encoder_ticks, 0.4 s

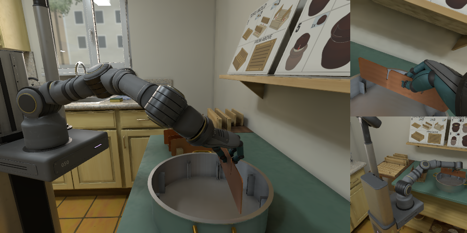R joints -11 72 -63 56 -68 -71 128, 687 -29 137, 4 48 -88, 98 13 12, 0, tips 13 36 104, 21 43 105, 5 44 105. Torso joints 539. Base. Camera 698 -460 345, -30 92 -23, 95 31 -2
1922,2869,1335,2682,1271,1242,3509,0,13,36,104,21,43,105,5,44,105,539,0,0,2048

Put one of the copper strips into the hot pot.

1930,2916,1370,2685,1302,1276,3458,0,18,68,85,15,26,97,4,29,95,539,0,0,2048
